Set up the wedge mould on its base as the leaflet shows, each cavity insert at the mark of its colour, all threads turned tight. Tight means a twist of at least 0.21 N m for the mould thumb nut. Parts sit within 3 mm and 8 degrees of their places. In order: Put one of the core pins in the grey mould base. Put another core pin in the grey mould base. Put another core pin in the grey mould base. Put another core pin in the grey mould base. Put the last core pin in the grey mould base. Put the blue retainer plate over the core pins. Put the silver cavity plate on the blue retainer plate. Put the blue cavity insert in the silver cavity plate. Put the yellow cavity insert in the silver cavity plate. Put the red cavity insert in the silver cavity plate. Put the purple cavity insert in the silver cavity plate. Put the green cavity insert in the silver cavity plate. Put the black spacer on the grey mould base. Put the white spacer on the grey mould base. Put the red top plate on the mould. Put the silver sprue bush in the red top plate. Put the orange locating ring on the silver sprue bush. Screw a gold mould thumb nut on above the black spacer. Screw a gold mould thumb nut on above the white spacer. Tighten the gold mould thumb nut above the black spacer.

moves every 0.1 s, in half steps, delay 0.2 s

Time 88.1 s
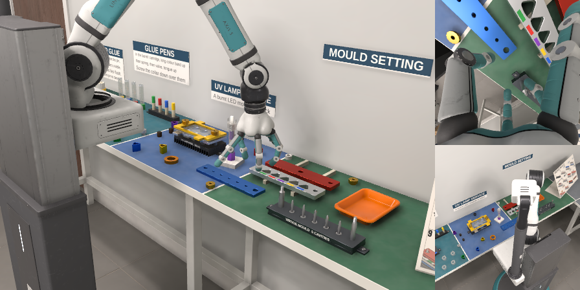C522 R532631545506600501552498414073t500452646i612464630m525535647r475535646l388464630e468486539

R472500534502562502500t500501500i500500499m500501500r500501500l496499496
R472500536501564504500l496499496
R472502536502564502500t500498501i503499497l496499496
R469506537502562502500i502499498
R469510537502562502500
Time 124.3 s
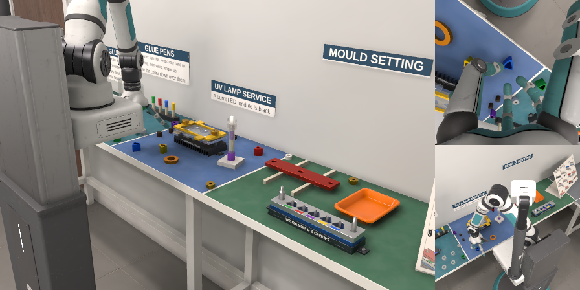C522 R431642630500600500451500587035t500475647i613464629m515521647r485520646l391465633e425488584

R500508498
hold
hold
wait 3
R500520498
R500540500500498500500
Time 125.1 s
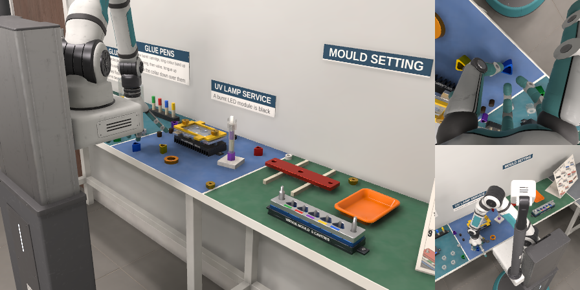C522 R431646630500600500448500585035t500475647i613464629m515521647r485520646l391465633e426490587

R500538500
R500522498
R500508498
hold
hold
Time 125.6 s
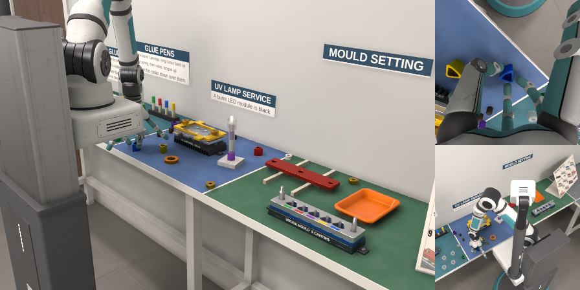C522 R431653630500600499447500585035t500475647i613464629m515521647r485520646l391465633e426496593

Rt500502500m499498500r501499500
Rt500505500m497496500r503496500
Rt500505500m497496500
Rt500505500m496495500r503496500
Rt500505500m496495500r503496500
Rt500505500m496495500r503496500
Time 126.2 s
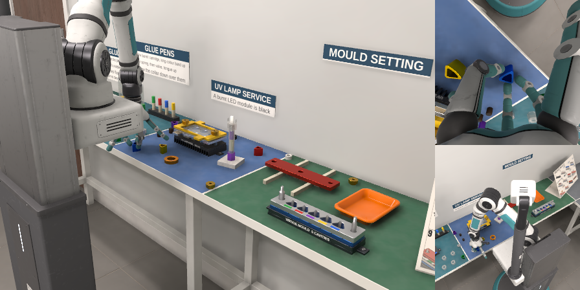C522 R431654630500600500447500585026t500479647i613464629m513517647r488517647l391465633e426496594

Rt500505500m496495500r503496500
Rt500503498m498497498r502498498
Rt500509494i496501504m495493494r505494495l498499498
Rt500514491i494502505m492489491r508490492l501500501
Rt500515491i494502505m491489492r508489493l504501504
